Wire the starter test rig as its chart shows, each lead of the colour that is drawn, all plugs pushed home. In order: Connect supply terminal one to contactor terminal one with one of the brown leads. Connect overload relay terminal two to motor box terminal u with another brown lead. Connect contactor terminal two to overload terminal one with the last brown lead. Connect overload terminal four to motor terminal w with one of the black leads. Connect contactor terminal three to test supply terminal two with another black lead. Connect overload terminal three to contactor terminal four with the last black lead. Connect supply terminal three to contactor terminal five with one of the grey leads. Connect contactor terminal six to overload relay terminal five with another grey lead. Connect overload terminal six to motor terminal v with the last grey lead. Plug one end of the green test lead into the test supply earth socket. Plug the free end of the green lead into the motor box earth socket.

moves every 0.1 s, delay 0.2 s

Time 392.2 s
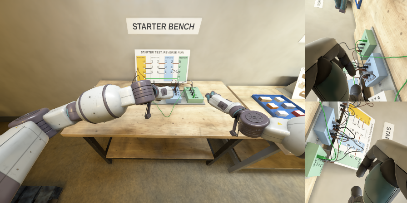C543 R600600369549526583417486554012t524535634i526581635m508554592e670546233 L511599371486568572403506476011t524465633i526420635m509446592e384587310 E500543

done
